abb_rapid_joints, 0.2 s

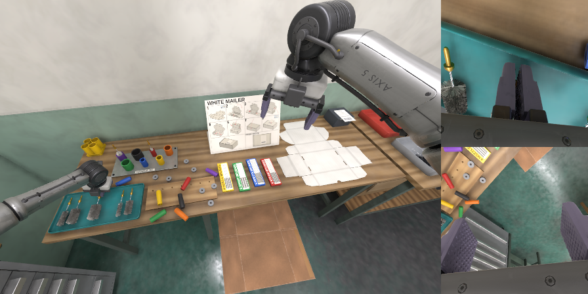R joints 110 5 -87 61 -75 103 -121, 582 19 491, 0 0 -100, 0 -100 0, 94. L joints -21 73 -3 88 56 -78 -141, 288 676 33, -20 29 -94, 53 -77 -35, 4. Torso joints 395. Camera 230 32 741, 59 27 -76, 42 -91 0
T_ROB_R: MoveAbsJ [109.6,4.9,-86.7,61.4,-74.9,103.4,-121.1], vmax, fine, tool0;
T_ROB_R: g_MoveTo 94.0;
T_ROB_L: MoveAbsJ [-20.8,72.9,-3.1,88.1,56.1,-77.8,-141.0], vmax, fine, tool0;
T_ROB_L: g_MoveTo 4.3;
Set_torso [395.3];

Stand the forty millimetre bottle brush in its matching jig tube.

T_ROB_R: MoveAbsJ [109.6,4.8,-86.7,61.3,-74.9,103.4,-121.2], vmax, fine, tool0;
T_ROB_L: MoveAbsJ [-30.3,77.0,5.3,93.3,57.5,-77.4,-136.1], vmax, fine, tool0;
T_ROB_L: g_MoveTo 0.3;
